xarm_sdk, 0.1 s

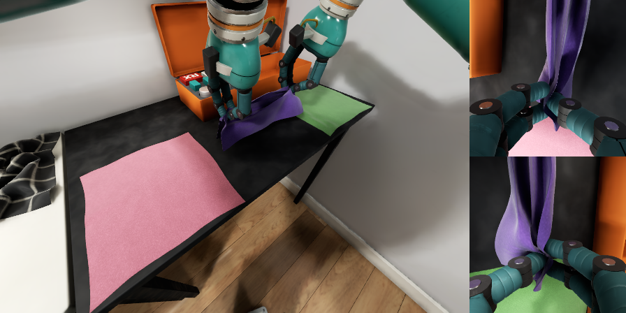R 501 -288 106, 30 10 -95, 90 29 31, 0, tips 0 -10 143, 12 3 145, -12 4 145. L 446 -112 106, 36 -5 -93, -89 -32 -32, 0, tips 0 7 146, 12 -6 148, -12 -4 147. Base. Head -20 48. Camera 182 -27 277, 63 -23 -74, -34 -94 0
right.set_servo_cartesian([500.8, -288.2, 105.6, 161.7, -0.1, 108.1])
right.set_gripper_position(0)
right.move_thumb(0.0, -10.1, 143.1)
right.move_index(11.5, 3.3, 145.4)
right.move_middle(-11.5, 4.1, 145.0)
left.set_servo_cartesian([445.6, -111.6, 106.0, -160.9, -9.1, -73.2])
left.set_gripper_position(0)
left.move_thumb(0.0, 7.4, 146.5)
left.move_index(11.5, -6.4, 147.5)
left.move_middle(-11.5, -4.1, 147.4)
base.move(0.0, 0.0, 0.0)
head.move(-20.0, 48.1)

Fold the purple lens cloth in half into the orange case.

right.set_servo_cartesian([501.1, -288.6, 118.6, 157.5, -0.3, 108.1])
right.move_thumb(0.0, -0.6, 138.8)
right.move_index(11.5, -5.1, 141.7)
right.move_middle(-11.5, -3.9, 141.6)
left.set_servo_cartesian([447.8, -110.9, 119.3, -157.0, -10.8, -73.4])
left.move_thumb(0.0, -11.9, 136.9)
left.move_index(11.5, 7.7, 140.9)
left.move_middle(-11.5, 9.6, 140.7)
head.move(-19.9, 48.1)
